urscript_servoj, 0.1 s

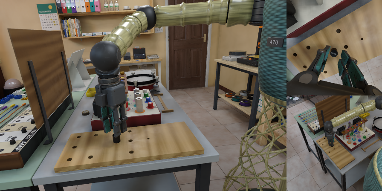R joints 92 27 74 100 -91 -75 26, 718 2 74, 0 -1 -100, -73 69 0, 35. Torso joints 680. Base. Camera 658 527 361, -7 -94 -33, -99 10 -6
servoj([1.6047, 0.4740, 1.2877, 1.7498, -1.5869, -1.3102, 0.4585])
rq_move(175)
set_torso([0.680])
set_base([0.000, 0.000, 0.0000])

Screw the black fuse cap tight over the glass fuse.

servoj([1.6013, 0.4726, 1.2818, 1.7471, -1.5906, -1.3031, 0.4145])
set_base([0.000, 0.000, -0.0001])
